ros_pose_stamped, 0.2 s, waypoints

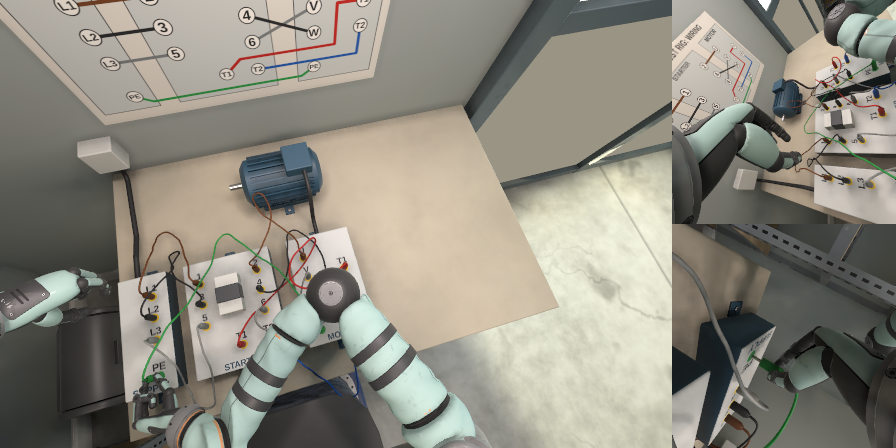R 339 241 97, 88 24 -41, -28 96 -4, 2, tips 15 29 104, 15 48 106, 6 38 52. L 461 212 298, 0 0 -100, -62 79 0, 10, tips 13 -23 104, 13 -55 106, 6 -37 62. Base. Camera 330 -73 781, 30 -14 -94, -27 -96 6
right_pose: {position: {x: 0.3388, y: 0.2407, z: 0.0968}, orientation: {x: -0.132, y: 0.828, z: 0.061, w: 0.541}}
right_gripper: {position: 0.0017}
right_thumb: {thumb_x: 0.0151, thumb_y: 0.0287, thumb_z: 0.1039}
right_index: {index_x: 0.0148, index_y: 0.0483, index_z: 0.1059}
right_middle: {middle_x: 0.0055, middle_y: 0.0379, middle_z: 0.0517}
left_pose: {position: {x: 0.4608, y: 0.2122, z: 0.2980}, orientation: {x: 0.328, y: -0.945, z: 0.001, w: 0.001}}
left_gripper: {position: 0.0103}
left_thumb: {thumb_x: 0.0128, thumb_y: -0.0229, thumb_z: 0.1044}
left_index: {index_x: 0.0127, index_y: -0.0551, index_z: 0.1055}
left_middle: {middle_x: 0.0056, middle_y: -0.0366, middle_z: 0.0623}
base: {forward: 0.0000, left: 0.0000, turn_left: 0.000}

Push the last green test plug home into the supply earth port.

right_pose: {position: {x: 0.3397, y: 0.2411, z: 0.0931}, orientation: {x: -0.132, y: 0.829, z: 0.061, w: 0.541}}
right_gripper: {position: 0.0000}
right_thumb: {thumb_x: 0.0166, thumb_y: 0.0419, thumb_z: 0.0992}
right_index: {index_x: 0.0161, index_y: 0.0344, index_z: 0.1006}
right_middle: {middle_x: 0.0054, middle_y: 0.0379, middle_z: 0.0525}
left_pose: {position: {x: 0.4610, y: 0.2128, z: 0.2974}, orientation: {x: 0.325, y: -0.946, z: 0.003, w: 0.001}}
left_gripper: {position: 0.0108}
left_thumb: {thumb_x: 0.0127, thumb_y: -0.0230, thumb_z: 0.1044}
left_index: {index_x: 0.0126, index_y: -0.0549, index_z: 0.1055}
left_middle: {middle_x: 0.0055, middle_y: -0.0366, middle_z: 0.0624}
base: {forward: 0.0000, left: 0.0001, turn_left: 0.000}
